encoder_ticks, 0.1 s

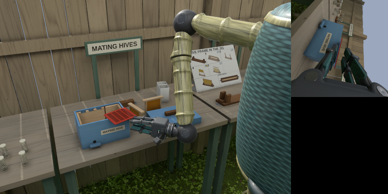R joints 99 -5 30 123 -15 104 57, 606 135 987, 89 45 0, 1 -1 100, 22. Torso joints 792. Base. Camera -78 685 1553, 67 -60 -44, -67 -74 -2
3176,1991,2386,3445,1876,3227,2701,22,792,0,0,2048

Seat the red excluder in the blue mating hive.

3180,1990,2381,3443,1868,3218,2706,22,792,0,0,2048
